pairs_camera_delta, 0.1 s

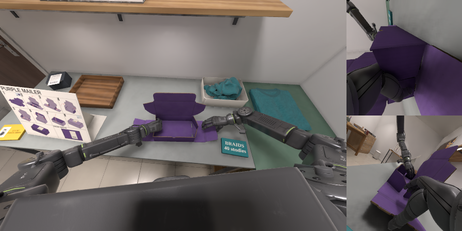R 216 85 686, -39 58 71, -92 -27 -28, 78, tips 13 -8 104, 17 83 105, 3 83 105, -10 84 102, -23 82 89. L -96 52 727, 1 -29 96, -100 5 3, 0, tips 14 -26 104, 17 -36 103, 4 -36 105, -10 -40 101, -22 -40 91. Base. Head -6 57. Camera 663, 0 -54 -84

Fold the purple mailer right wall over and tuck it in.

R: position x=-35 y=+1 z=+4 rotation rx=+0.0 ry=+0.2 rz=-0.1 grip=-3 thumb thumb_x=+0 thumb_y=+4 thumb_z=+1 index index_x=+0 index_y=+1 index_z=+0 middle middle_x=+0 middle_y=+0 middle_z=+0 ring ring_x=+0 ring_y=+1 ring_z=+0 little little_x=+0 little_y=+2 little_z=-1 | L: position x=+0 y=+1 z=+3 rotation rx=+0.4 ry=+0.1 rz=-0.1 thumb thumb_x=+1 thumb_y=-20 thumb_z=-7 index index_x=-2 index_y=+12 index_z=-6 middle middle_x=+1 middle_y=+8 middle_z=-5 ring ring_x=+0 ring_y=+0 ring_z=+0 little little_x=+0 little_y=+0 little_z=+0 | base forward=+0 left=+0 turn_left=+0.0
